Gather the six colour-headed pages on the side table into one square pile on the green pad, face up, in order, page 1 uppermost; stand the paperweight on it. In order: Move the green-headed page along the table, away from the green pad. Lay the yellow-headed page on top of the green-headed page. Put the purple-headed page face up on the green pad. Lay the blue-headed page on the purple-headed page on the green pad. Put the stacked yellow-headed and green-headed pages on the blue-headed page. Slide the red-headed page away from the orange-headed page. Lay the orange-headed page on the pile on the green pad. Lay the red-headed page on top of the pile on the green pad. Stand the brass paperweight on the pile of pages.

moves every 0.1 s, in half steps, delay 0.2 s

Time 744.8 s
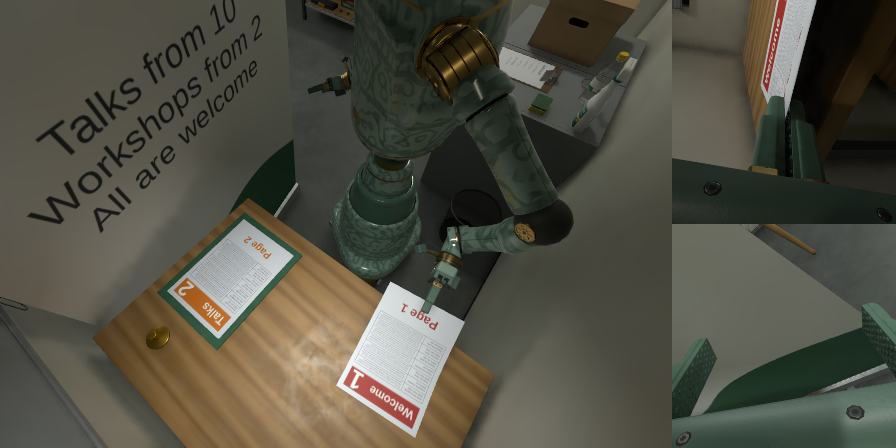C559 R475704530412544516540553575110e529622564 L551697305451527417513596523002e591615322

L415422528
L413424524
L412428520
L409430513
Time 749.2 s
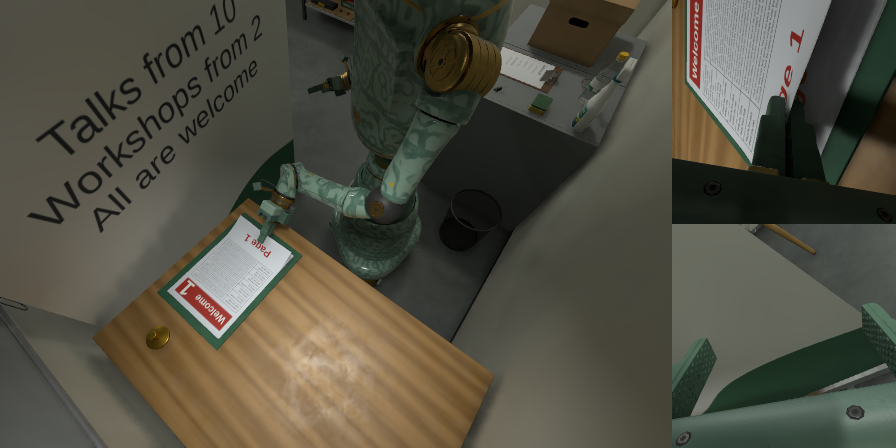C559 R475704530412544516540553575110e529622564 L441705356453564439538577551002e527650354

hold
L500498500500500500511
hold
L500500500
hold
L508498511
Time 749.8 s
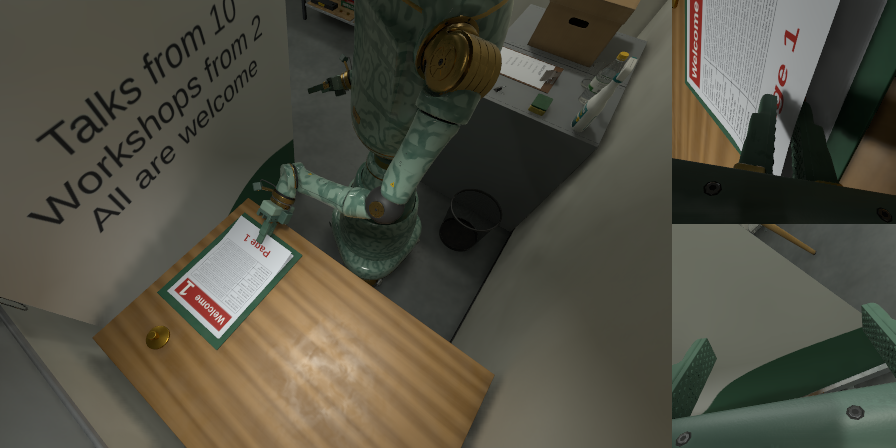C559 R475704530412544516540553575110e529622564 L441705356453564439538577551013e527650354

L522494529
L532480542502500498500
L532458542504500497500
L530442516508494499535
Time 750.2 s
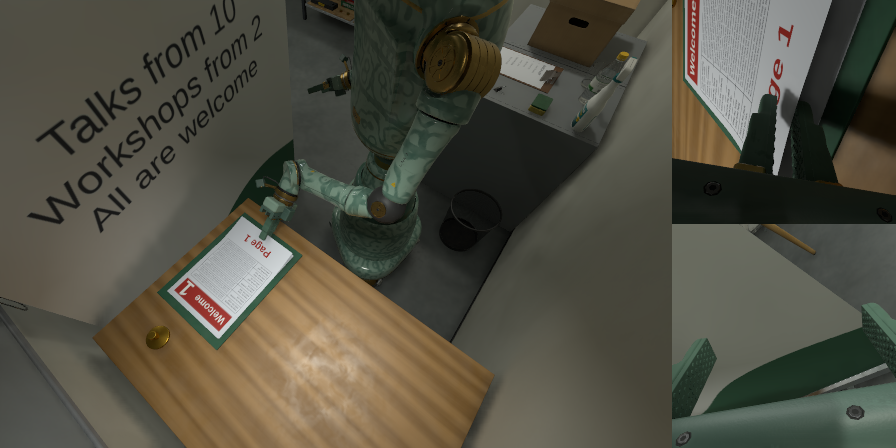C559 R475704530412544516540553575110e529622564 L445703361454564439539577551013e529652355

L531440477515484504500
L534456439519472509500
L536480410522464515500
L536498396521460519500
